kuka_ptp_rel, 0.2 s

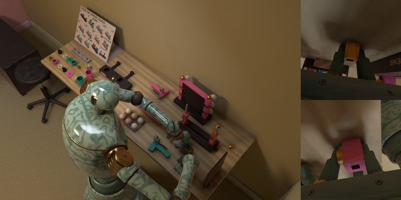R joints 65 61 -82 106 111 -76 -47, 405 -240 20, -12 36 -93, -95 -31 0, 40. L joints 61 -1 -80 70 59 -52 22, 513 -176 18, 30 -59 -75, 89 46 0, 22. Torso joints 299. Base. Camera 26 -815 1641, 21 55 -81, 92 -40 -3

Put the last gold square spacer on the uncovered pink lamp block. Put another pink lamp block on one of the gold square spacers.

R: PTP_REL {A1 0.04, A2 -0.07, A3 0.03, A4 -0.17, A5 0.17, A6 -0.10, A7 -0.08}
R: GRIP(30.4)
L: PTP_REL {A1 0.00, A2 -0.10, A3 -0.01, A4 -0.18, A5 0.02, A6 0.07, A7 -0.10}
L: GRIP(0.4)
